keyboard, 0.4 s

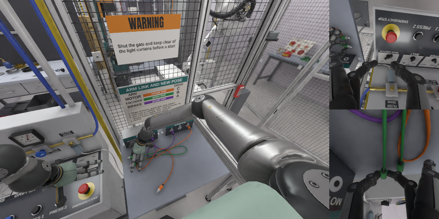R -204 746 365, -45 88 -17, 35 0 -94, 10, tips 0 -16 144, 23 92 138, 0 12 146, -23 92 138. L -381 559 187, -13 94 31, -93 0 -38, 30, tips 0 25 145, 23 -101 131, 0 -23 147, -23 -99 132. Base. Head -22 42. Camera 1640, 0 67 74, 100 0 0

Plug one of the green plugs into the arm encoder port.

R> r20 x10 thumb 0 -13 7 index 0 -5 3 middle 0 17 14 ring 0 -5 3
